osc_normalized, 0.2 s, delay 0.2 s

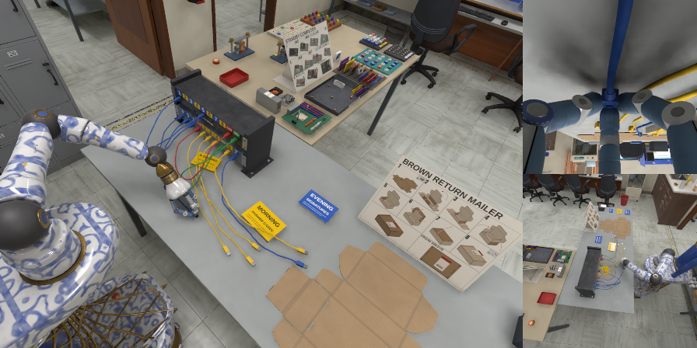R 461 -74 24, 4 -64 -77, 88 -34 33, 7, tips 0 -15 145, 12 8 145, -5 2 145. Base. Camera 166 -582 944, 52 38 -77, 67 -74 8

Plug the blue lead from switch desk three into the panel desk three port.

[0.001, 0.001, 0.078, 0.000, 0.000, 0.000, 1.00, 0.000, 0.000, 0.000, -0.007, -0.006, -0.005, 0.006, -0.005, -0.005, 0.000, 0.000, 0.000]
